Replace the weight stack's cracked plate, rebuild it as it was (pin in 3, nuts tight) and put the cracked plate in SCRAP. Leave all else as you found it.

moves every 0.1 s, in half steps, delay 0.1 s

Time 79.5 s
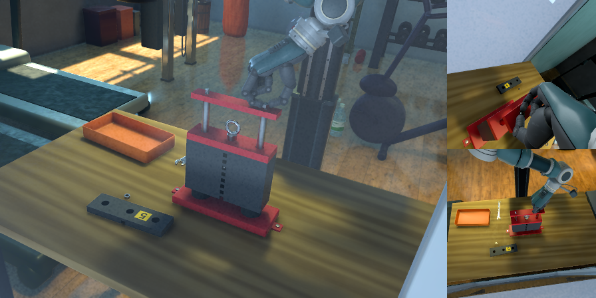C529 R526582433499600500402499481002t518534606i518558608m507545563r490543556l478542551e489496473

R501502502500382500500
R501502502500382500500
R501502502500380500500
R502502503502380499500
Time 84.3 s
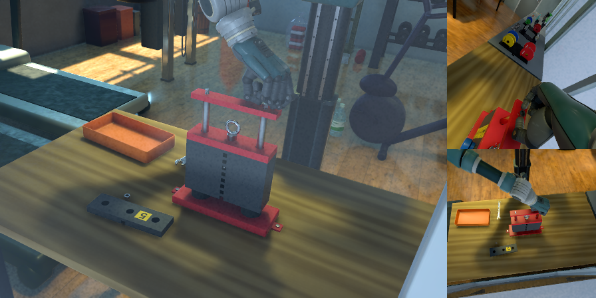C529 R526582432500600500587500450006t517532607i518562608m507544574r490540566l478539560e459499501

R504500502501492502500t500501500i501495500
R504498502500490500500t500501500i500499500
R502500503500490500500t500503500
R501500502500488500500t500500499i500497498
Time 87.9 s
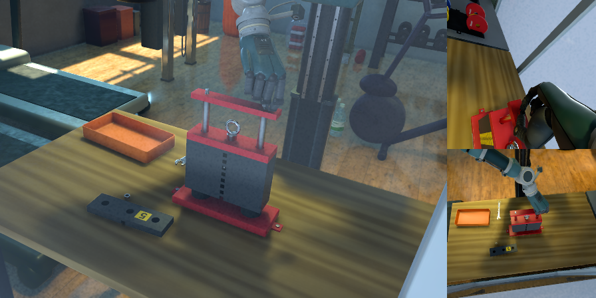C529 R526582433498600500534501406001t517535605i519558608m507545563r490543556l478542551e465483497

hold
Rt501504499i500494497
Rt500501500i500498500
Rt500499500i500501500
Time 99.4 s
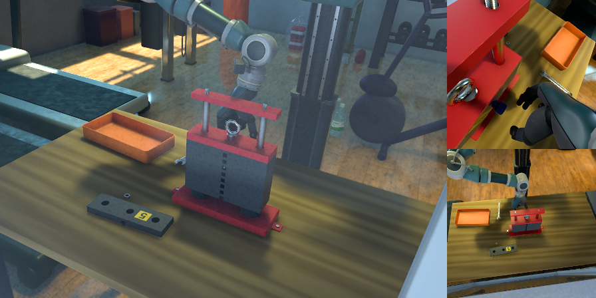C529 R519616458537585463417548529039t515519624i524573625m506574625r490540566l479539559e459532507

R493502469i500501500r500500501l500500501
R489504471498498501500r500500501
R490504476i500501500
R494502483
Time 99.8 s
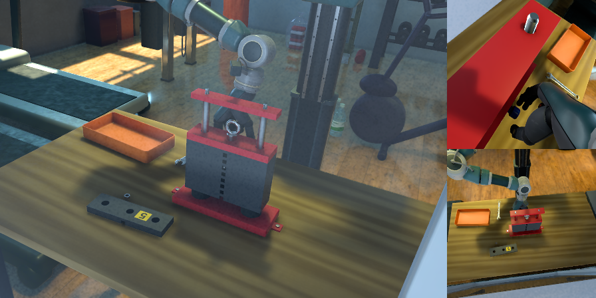C529 R517617453537585463417548529037t515520624i524573625m506573625r490540566l479539560e460532506

R499500491
hold
R502500499
hold
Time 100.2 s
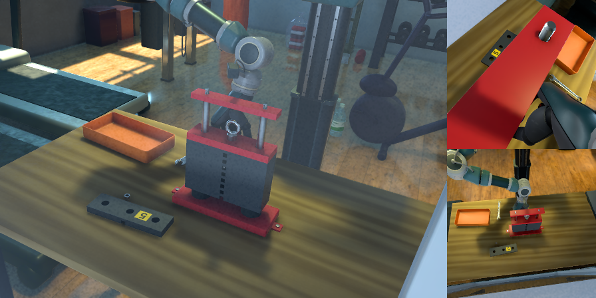C529 R516617450537585463417548529038t515520624i523573625m506573625r490540566l478539560e460531505

R502500499500500500500
hold
Rt500506500i501496500m500495500
hold
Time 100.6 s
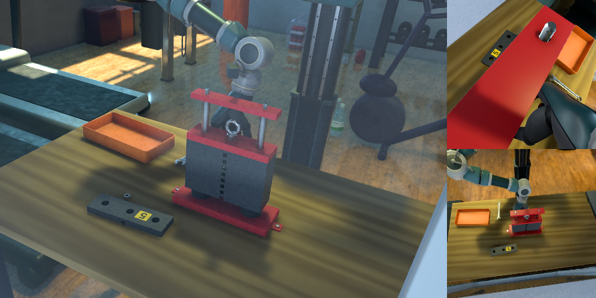C529 R516617450537585463417548529037t515520624i523573625m506573625r490540566l478539560e460531505

Rm500495500
Rt500505500i500496500m500495500
Rt500504500i500496500m500495500
Rt500504500i500496500m500495500
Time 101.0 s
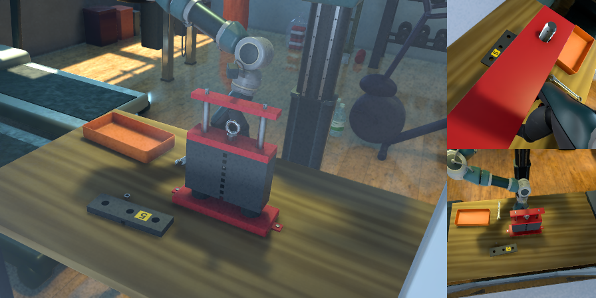C529 R516617450537585463417548529025t515527625i523569625m506566626r490540566l478539560e460531505

Rt500504500i501495500m500495500
Rt500499500m500499500
Ri500495500
Ri500495500
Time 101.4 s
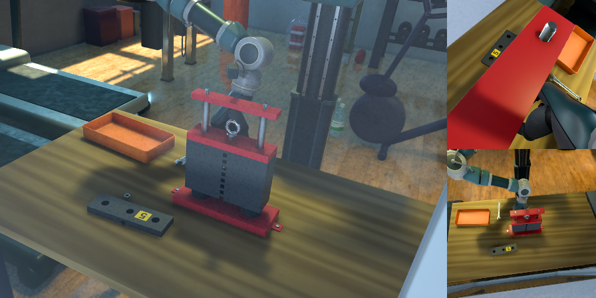C529 R516617450537585463417548529021t515528625i524564625m506563626r490540566l478539560e460531505

Ri500495500
Rt500501500i500494500
Rt500507499i500497499m500496499l501500499
Rt501515496i499494497m500493497r500500497l501500498
Rt502522493i498491496m500489495l501500497
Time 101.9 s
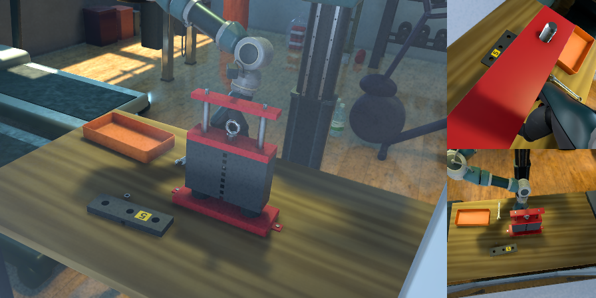C529 R516617450537585463417548529018t515528625i524560626m506563626r490540566l479539560e460531505

Rt502522493i498490496r500500497
R505500508i499489496m500489495r500500497l500500497
R511500521t501519494i499490497m499490496r500500497e498498504
R519500533t501515496i499492498m499492497r500500497l500500498e496498505
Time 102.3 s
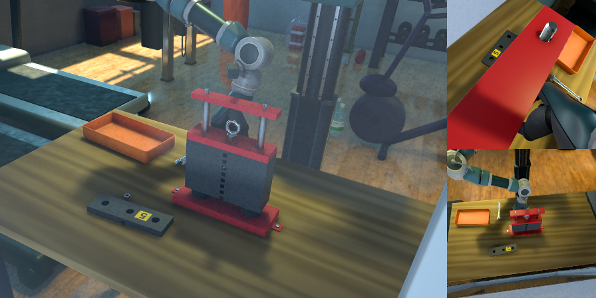C529 R516617451537585463417548529016t515530624i523560625m506562625r490540563l479539556e460531505

R522498538r500500497l501501498
R522498543l501501498
R522498543i499492497r500501497l500501498
R522500538500502500500
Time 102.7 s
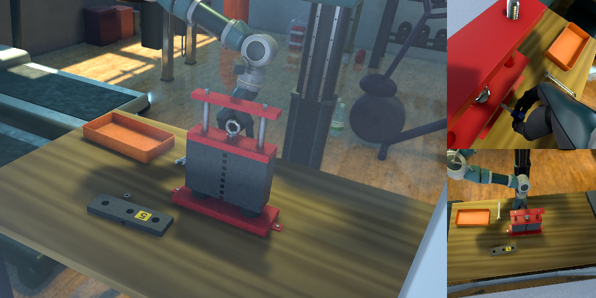C529 R520617458537585463417548528016t515530625i524560626m506562625r490540559l479540554e460532507

R517500532500504500500
R515498524501510502500r500501499l500501499
R512496516504522502500
R515494512505536504500
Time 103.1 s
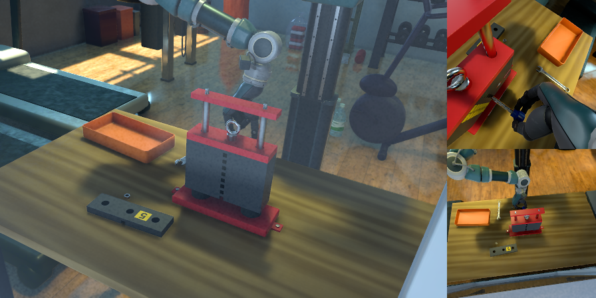C529 R523617465535585462418548532016t515530625i524560625m506562625r490541557l478541552e460535508

R518494510508550505500r499501499l500500499
R529494508510562505500
R540496508510572505500
R554504506512576504500
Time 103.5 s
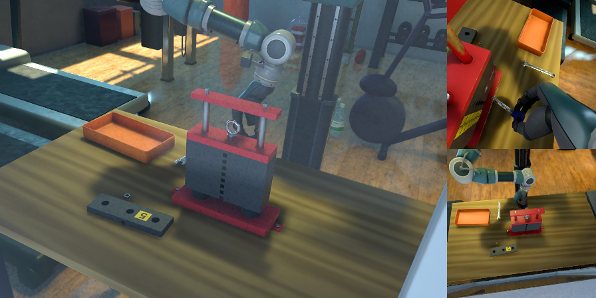C529 R527615467515589457437542565016t515530625i524560625m506562625r490542556l478542551e468543501

R566514503513578501500t501517495r500501500
R571526500512578500500
R566536496511576498500
R555542494511576495500t502519494i498491497m500490496
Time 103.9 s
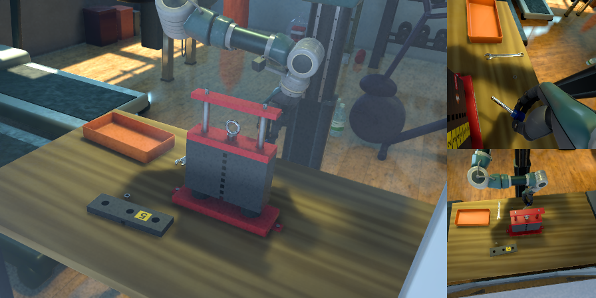C529 R538619468493592462477535591016t515530625i524560625m506562625r490543556l478542551e479553497

R545544493510576494500t502521493
R536542494509576492500t502522492i498490496m500489495
R529540494508576490500
R520538494507578489500
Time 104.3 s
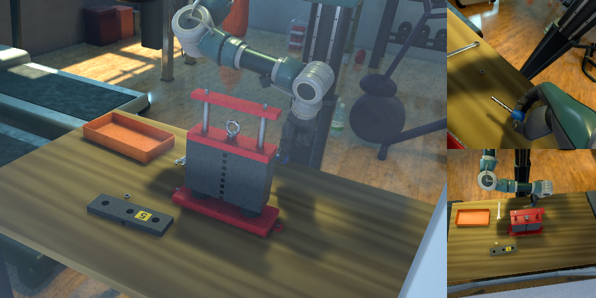C529 R547628467480595478532527591016t515530624i523560625m506562625r490543556l478542551e488563499

R516538495504576488500
R511534495503572489500
R508530495501564490500
R505526497499552491500
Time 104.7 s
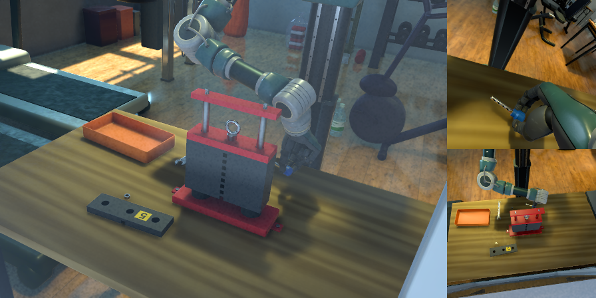C529 R551636466480598495577519560016t515530624i523560625m507562625r490543556l478542551e488569507

R504520500500540493500
R503520501500526496500t502518494i499492497m499490496
R503526501499512498500t501515496i499493498m499492497
R502526499
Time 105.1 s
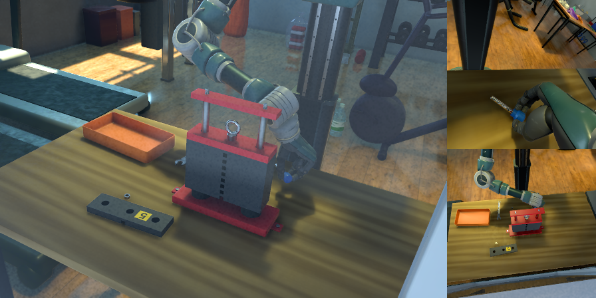C529 R551641466485599501593514534016t515530624i524560625m506562625r490543556l478542551e487573515

R503522501
R503514501
hold
R503502501t501517495
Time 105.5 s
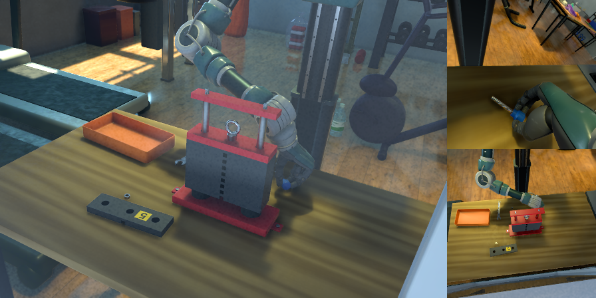C529 R551646466485599501594514532016t515530625i524560625m506562625r490543556l478542551e489574515

Rt502519494i499492497m500490496
Rt502521493i499491497
Rt501511497i499495499m500495498
Rt499500500i500501500m499500500
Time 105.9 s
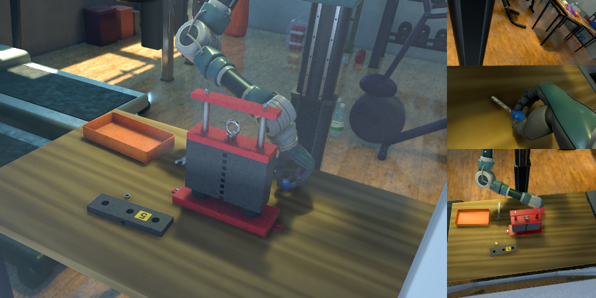C529 R551646466485599501594514532016t515530625i524559625m506562625r490543556l478542551e489574515

Rt500499500m499501500
Rt500499500i500502500m500502500
Rt500499500i500503500m500503500
Rt500498500i500503500m500503500
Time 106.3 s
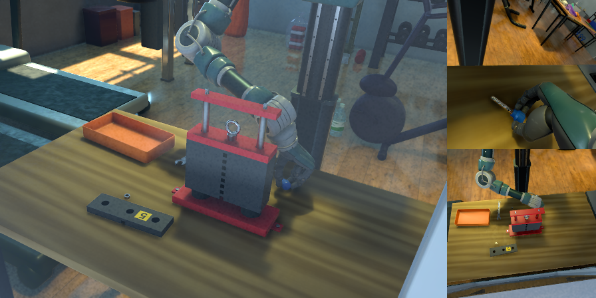C529 R551646466485599501594514532020t515527625i524561625m505563626r490543556l478542551e489574515

Rt500492500i500510500m500508500r500498503l500499503
Rt500488500i500514500m500512500r500497504
Rt500491500r500498506l501498506
Rm501506500
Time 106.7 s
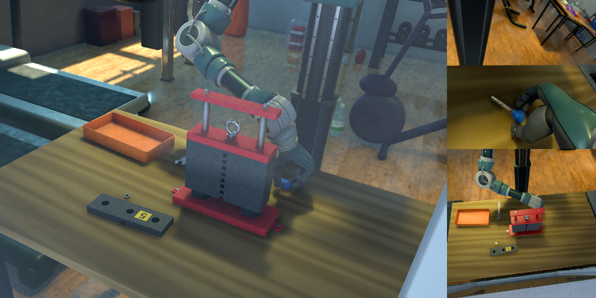C529 R551646466485599501594514532036t515521625i524571625m506572626r490541559l478541553e489574515

Rm501503500l500500503
Rm501502500r500500502l500500502
Rm500502500r500500502
Rr500500502
Rr500500502l501500501e489486486
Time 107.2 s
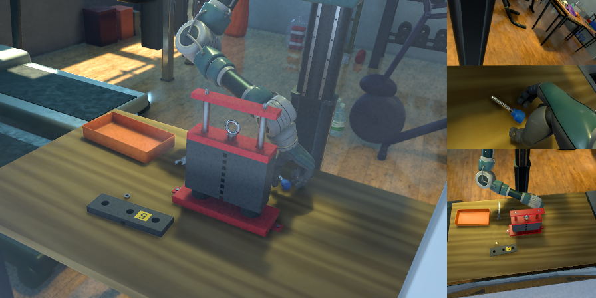C529 R551646466485599501594514532047t515516625i524577625m507578625r490540564l478539558e489574515

Rl501500501e475468468
Re471456457
Re473450453
Re476448451
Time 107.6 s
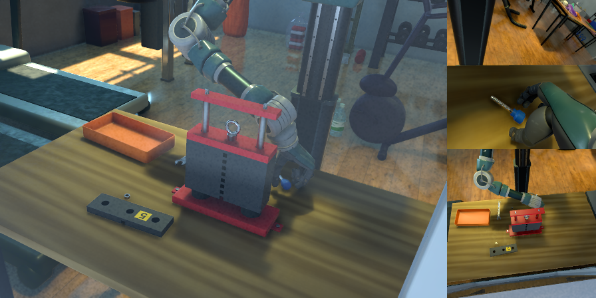C529 R552646466485599501593514533047t515516625i524577625m506578625r490540566l479539559e485568510

Re483448450
R504500502e488448451
Rm500499500e495448451
Re501446450
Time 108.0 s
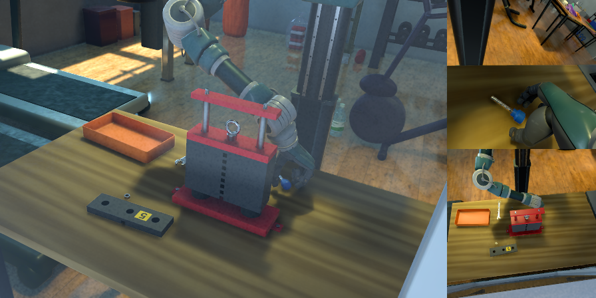C529 R551646466485599501593514533047t515516625i524577625m506578625r490540566l479539559e481557499

Re506446449
Re510448451
R503500501502502499500e517448452
Re520452457
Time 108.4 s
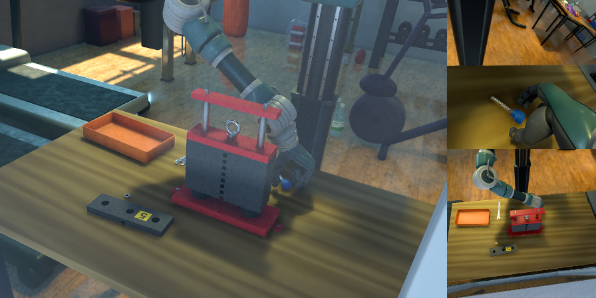C529 R551646466485599501593514533046t515516625i524577625m506577625r490540566l479539559e482546488

R503500501500500500500e524454459
R503490501e514464473
R503472501e492478495
R502454503e474484512
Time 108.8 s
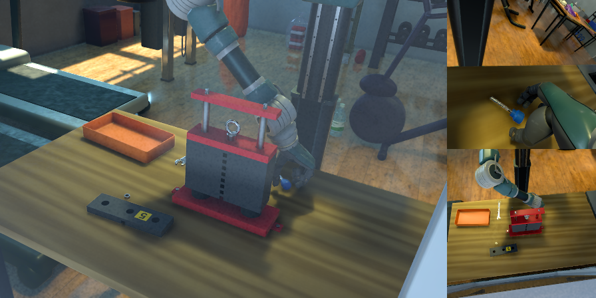C529 R552644465485599501594514532046t515516625i524577625m506577625r490540566l479539559e485535480

R499438503500502500500e467480516
R497416499501506497500
R494394499503510493500
R483380496503516486500
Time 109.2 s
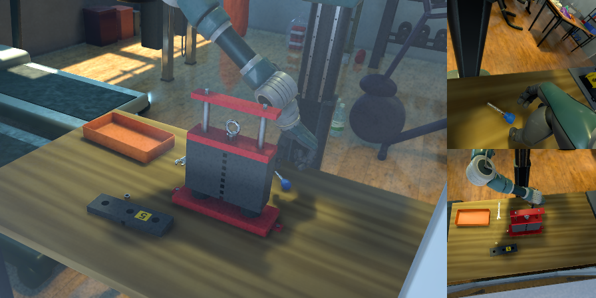C529 R551629466487599502595512529046t515516625i524577625m506577625r490540566l479539559e479530483

R473374495503526479500
R460372489504538469500
R450376484503550460500
R442390480498558456500
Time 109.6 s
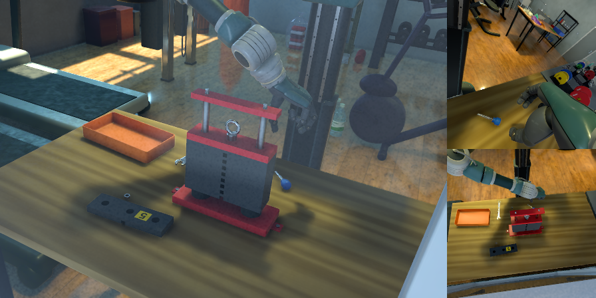C529 R544603464506600505600494508046t515516625i524577625m506577625r490540566l479539559e463517496

R442406475494564457500
R442422472489568460500
R444434471485572465500
R447446472486574474500
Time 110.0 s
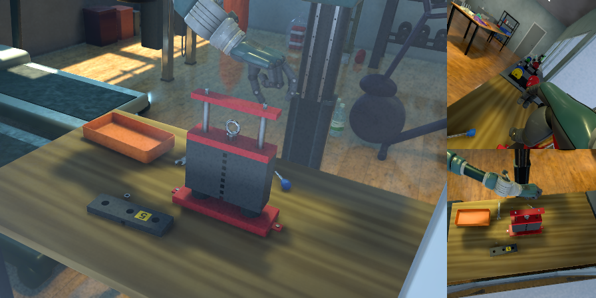C529 R533583458535593489586464464046t515516625i524577625m506577625r490540566l479539559e449518526

R450456470487578482500
R461466472492570491500
R476476477496554498500
R483484480501544502500e502440477
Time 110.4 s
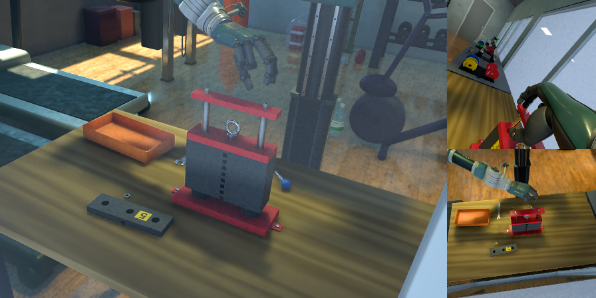C529 R523574451532587463553451431046t515516625i524577625m506577625r490540566l479539559e446510541

R482490483503540505500e503474489
R479490485509546506500e507474474
R479488478516558507500e512466448
R480492472526566507500e516476431
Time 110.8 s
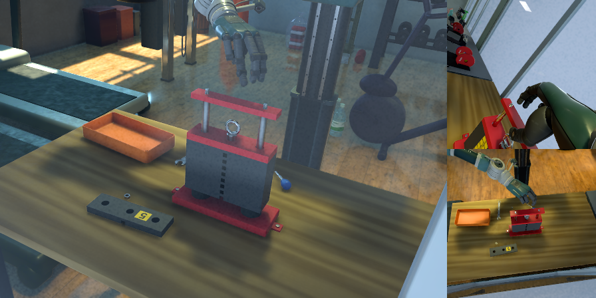C529 R517571446517590459528456415046t515516625i524577625m506577625r490540566l479539559e447499534

R482498471536570508500e520494419
R487504475541566505500e527492412
R492508479541562498500e535480412
R496508482536554494500e536474426
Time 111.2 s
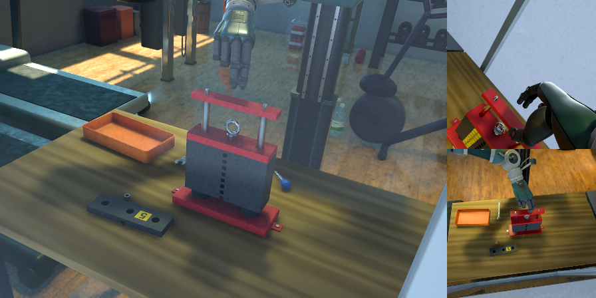C529 R512572442498598480484480403046t515516625i524577625m506577625r490540566l479539559e451496518

R500510488529542494500e530482443
R503514493518528496500
R503524498510514496500
R502530499503506498500
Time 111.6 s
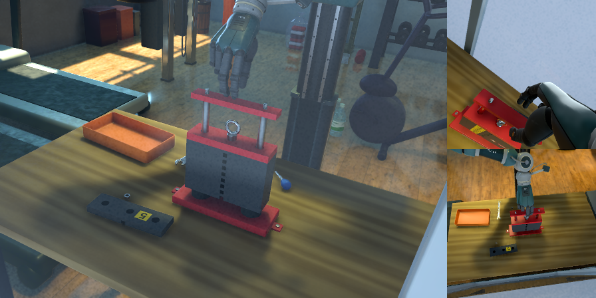C529 R512575440499600499458499409046t515516625i524577625m506577625r490540566l479539559e457492505

R503532501
R504524500
R504512500
R503502501
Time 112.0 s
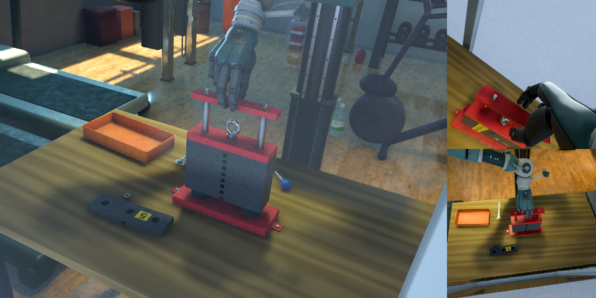C529 R511581440500600500456500410046t515516625i524577625m506577625r490540566l479539559e458497503

hold
hold
Rt500506500i500495500m500495500
hold
Rt500506499i500495500m500495500
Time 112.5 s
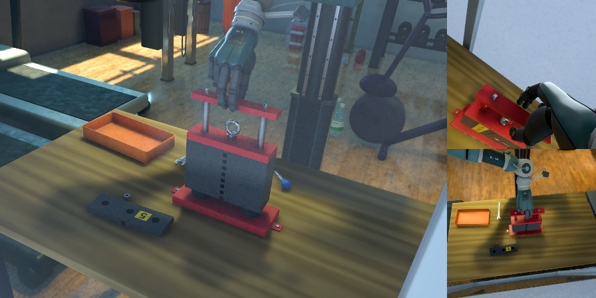C529 R511581440500600500457500410041t515518625i524575625m506575625r490540566l479539559e458497503

Rt500505499i500495500m500495500
Rt500504500i500495500m500495500
Rt500503500i500495500m500495500
Rt500503500i500501500m500501500
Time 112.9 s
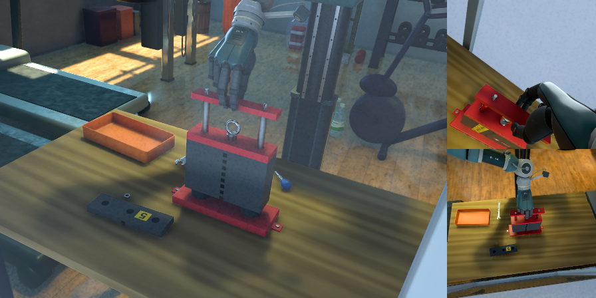C529 R511581440500600500457500410030t515524624i524569626m506569625r490540566l479539559e458497503

Rt500505499i499497499m500498499
Rt501516496i499491498m500492497r500500498l500500498
Rt502526491i498485496m499486495r500500497
Rt503529489i498484495m499485494l501500497
Rt503529489i498484495m499485494r500500497
Rr500500497l501501498
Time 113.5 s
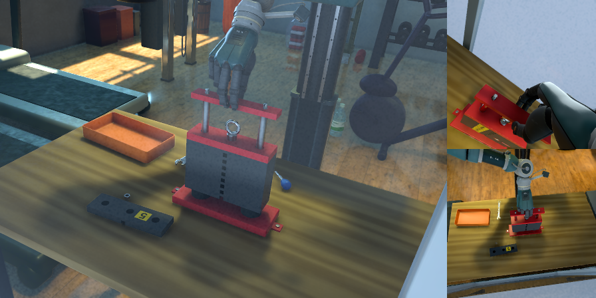C529 R511581440500600500457500410026t515527624i524568625m506568625r490540563l479539557e458497503

Rl500500498
Rr500500497l500500498
hold
Rr500501497l500501498
R503494501
R503482501
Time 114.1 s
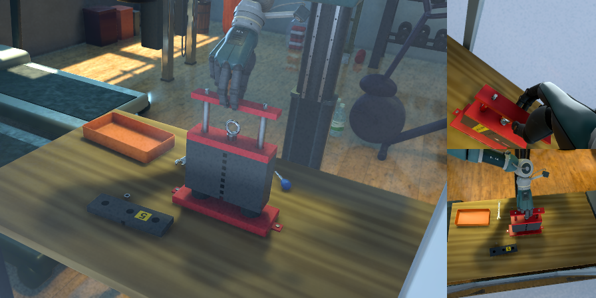C529 R511581440500600500457500410026t515527624i524568625m506568625r490540559l479540553e458497503

R503466501r500501499l500501498e501474506
R506454501
R507446503
R509446506r500501499
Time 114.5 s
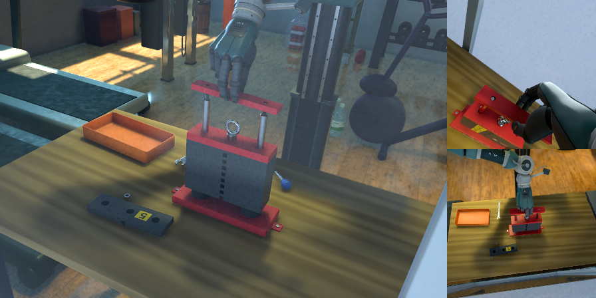C529 R511576440500600500457500410026t515527624i524568625m506568625r490541557l478541551e458493504

R516458514
R527482523
R535510533
R540540545e511524476
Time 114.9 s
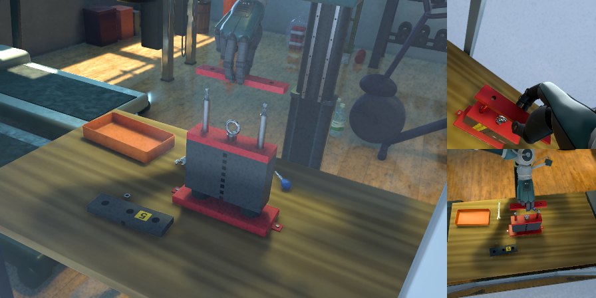C529 R514568442500600500457500410026t515527624i524568625m506568625r490542556l478541551e458489505

R541564554e514544470
R539578558e515560467
R532586555e512570471
R526592552e510578475
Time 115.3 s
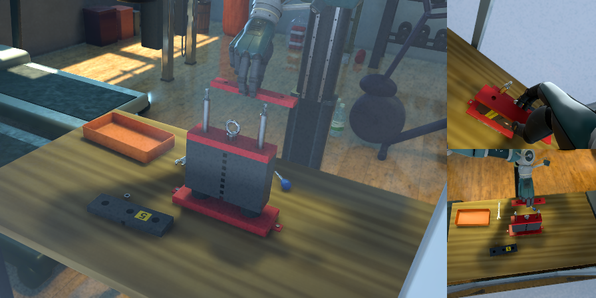C529 R522581453500600500457500410026t515527624i524568625m506568625r490542556l478541551e461498499

R517596550e506590494
R511596547e497606518
R502600544e490616544
R491602539e487610562
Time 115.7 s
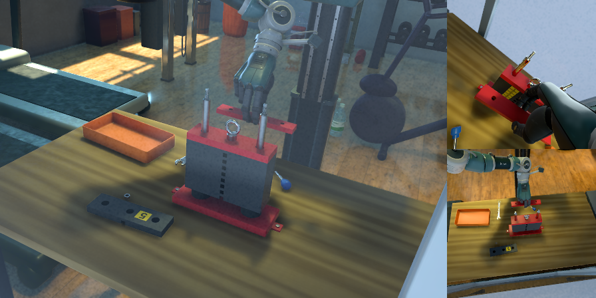C529 R526602463500600500457500410026t515527624i524568625m506568625r490542556l478541551e462518497

R483600530e488594571
R476600522e492574566
R469598515e497558559
R467594507e500548552
